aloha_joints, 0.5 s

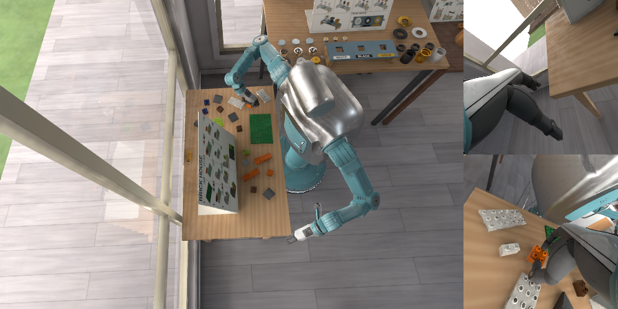R joints -26 66 31 137 105 -93 -88, 248 -317 22, 0 0 -100, -54 84 0, 16, tips 17 25 107, 17 67 108, 6 45 63. L joints -11 41 41 132 54 -82 5, 400 439 32, 0 0 -100, -100 0 0, 96, tips 15 12 123, 21 -106 124, 4 -106 125. Torso joints 152. Base. Camera 707 396 1332, -15 -34 -93, -89 46 -2
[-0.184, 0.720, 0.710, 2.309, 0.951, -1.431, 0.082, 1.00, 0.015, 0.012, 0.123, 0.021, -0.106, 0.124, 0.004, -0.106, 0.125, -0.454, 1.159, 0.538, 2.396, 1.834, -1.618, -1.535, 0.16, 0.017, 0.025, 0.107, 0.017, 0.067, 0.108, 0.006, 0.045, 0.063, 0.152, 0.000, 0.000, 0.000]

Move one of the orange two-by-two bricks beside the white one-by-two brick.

[-0.184, 0.720, 0.709, 2.308, 0.950, -1.431, 0.082, 1.00, 0.015, 0.012, 0.123, 0.021, -0.106, 0.124, 0.004, -0.106, 0.125, -0.458, 1.167, 0.520, 2.381, 1.828, -1.603, -1.549, 0.00, 0.017, 0.032, 0.104, 0.018, 0.060, 0.105, 0.006, 0.045, 0.063, 0.152, 0.000, 0.000, 0.000]
